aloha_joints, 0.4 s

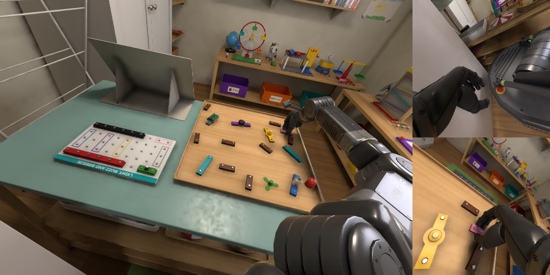R joints 131 109 -114 68 66 -56 25, 285 -825 780, 0 0 -100, 52 -85 0, 15, tips 15 31 124, 24 60 125, 6 61 125, -10 40 60, -21 40 55. L joints -54 23 1 96 128 -27 -127, 23 255 439, 5 -16 -99, -84 53 -13, 31, tips 15 -23 124, 21 -70 126, 4 -70 125, -12 -71 122, -28 -73 109. Torso joints 161. Base. Head -45 34. Camera 150 -65 1246, 47 -58 -66, -69 -71 14
[-0.951, 0.406, 0.025, 1.671, 2.229, -0.468, -2.223, 0.33, 0.015, -0.023, 0.124, 0.021, -0.070, 0.126, 0.004, -0.070, 0.125, -0.012, -0.071, 0.122, -0.028, -0.073, 0.109, 2.283, 1.894, -1.997, 1.190, 1.149, -0.974, 0.428, 0.15, 0.015, 0.031, 0.124, 0.024, 0.060, 0.125, 0.006, 0.061, 0.125, -0.010, 0.040, 0.060, -0.021, 0.040, 0.055, 0.161, 0.000, 0.000, 0.000, -0.785, 0.594]

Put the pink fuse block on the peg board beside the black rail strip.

[-0.950, 0.406, 0.025, 1.670, 2.230, -0.468, -2.223, 0.32, 0.015, -0.023, 0.124, 0.021, -0.070, 0.126, 0.004, -0.070, 0.125, -0.012, -0.070, 0.122, -0.028, -0.073, 0.109, 2.248, 1.895, -1.842, 1.308, 1.091, -1.130, 0.486, 0.00, 0.017, 0.052, 0.117, 0.022, 0.049, 0.122, 0.005, 0.052, 0.121, -0.010, 0.041, 0.058, -0.021, 0.041, 0.053, 0.161, 0.000, 0.000, 0.000, -0.785, 0.594]
